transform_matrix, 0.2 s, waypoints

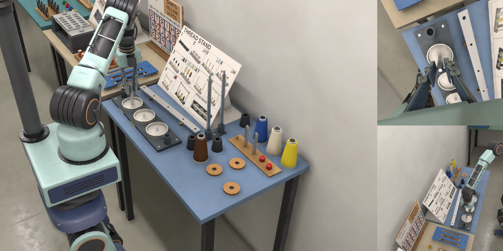R 375 492 105, 0 0 -100, 100 -1 0, 24. Base. Camera -187 -1024 1151, 38 69 -62, 87 -49 0
matrix: 0.008 1.000 0.001 0.375 1.000 -0.008 -0.003 0.492 -0.003 0.001 -1.000 0.105; gripper: 0.024
base: 0.000 0.000 0.000

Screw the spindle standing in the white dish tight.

matrix: -0.439 0.899 0.003 0.375 0.899 0.439 -0.003 0.492 -0.003 0.001 -1.000 0.105
